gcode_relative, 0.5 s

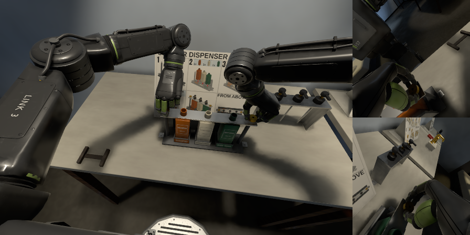R 458 -204 175, 1 0 -100, 8 -100 0, 18, tips 16 31 124, 24 64 125, 6 63 125, -10 43 56, -22 42 51. L 463 90 176, 0 -1 -100, 99 -12 0, 18, tips 15 -31 124, 24 -64 125, 6 -64 125, -11 -43 56, -22 -42 51. Base. Head 7 50. Camera 100 9 569, 64 8 -77, 12 -99 0

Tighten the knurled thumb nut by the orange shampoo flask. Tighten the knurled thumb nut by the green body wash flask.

T1 G91 G1 X0.0 Y-0.6 Z0.1 A-0.2 B0.4 C5.2 S30.7
T1 M100 (thumb) -3.5 -23.9 6.1
T1 M100 (index) 2.1 17.3 3.2
T1 M100 (middle) 0.0 16.4 4.3
T1 M100 (ring) 0.1 -2.2 4.3
T1 M100 (little) -0.4 -1.0 3.0
T2 G91 G1 X0.1 Y0.7 Z-0.6 A-0.1 B-0.1 C5.7 S31.2
T2 M100 (thumb) 0.9 23.2 5.3
T2 M100 (index) 1.2 -16.0 3.1
T2 M100 (middle) 0.1 -15.1 3.4
T2 M100 (ring) 0.0 0.0 2.9
T2 M100 (little) -0.6 0.7 2.8
